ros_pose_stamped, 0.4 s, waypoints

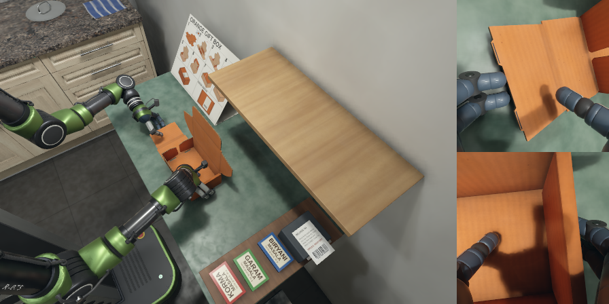R 512 -75 23, 44 -5 -90, 0 -100 6, 79, tips 0 -48 146, 12 48 147, -12 48 147. L 489 229 24, 34 -50 -79, -35 -85 39, 47, tips 0 32 129, 12 -34 130, -12 -31 131. Base. Camera 349 -474 925, 30 44 -85, 83 -55 1
right_pose: {position: {x: 0.5118, y: -0.0751, z: 0.0226}, orientation: {x: 0.974, y: 0.007, z: 0.225, w: 0.028}}
right_gripper: {position: 0.0786}
right_thumb: {thumb_x: 0.0000, thumb_y: -0.0480, thumb_z: 0.1458}
right_index: {index_x: 0.0115, index_y: 0.0475, index_z: 0.1467}
right_middle: {middle_x: -0.0115, middle_y: 0.0478, middle_z: 0.1468}
left_pose: {position: {x: 0.4889, y: 0.2295, z: 0.0238}, orientation: {x: 0.938, y: -0.134, z: 0.216, w: 0.237}}
left_gripper: {position: 0.0472}
left_thumb: {thumb_x: 0.0000, thumb_y: 0.0319, thumb_z: 0.1293}
left_index: {index_x: 0.0115, index_y: -0.0340, index_z: 0.1300}
left_middle: {middle_x: -0.0115, middle_y: -0.0308, middle_z: 0.1310}
base: {forward: 0.0000, left: 0.0000, turn_left: 0.000}

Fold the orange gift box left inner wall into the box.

right_pose: {position: {x: 0.5111, y: -0.0758, z: 0.0138}, orientation: {x: 0.974, y: 0.009, z: 0.221, w: 0.041}}
right_gripper: {position: 0.0867}
right_thumb: {thumb_x: 0.0000, thumb_y: -0.0560, thumb_z: 0.1458}
right_index: {index_x: 0.0115, index_y: 0.0473, index_z: 0.1463}
right_middle: {middle_x: -0.0115, middle_y: 0.0481, middle_z: 0.1468}
left_pose: {position: {x: 0.4942, y: 0.2222, z: 0.0238}, orientation: {x: 0.938, y: -0.023, z: 0.264, w: 0.224}}
left_gripper: {position: 0.0314}
left_thumb: {thumb_x: 0.0000, thumb_y: 0.0320, thumb_z: 0.1291}
left_index: {index_x: 0.0115, index_y: -0.0192, index_z: 0.1277}
left_middle: {middle_x: -0.0115, middle_y: -0.0307, middle_z: 0.1305}
base: {forward: -0.0001, left: -0.0001, turn_left: 0.000}
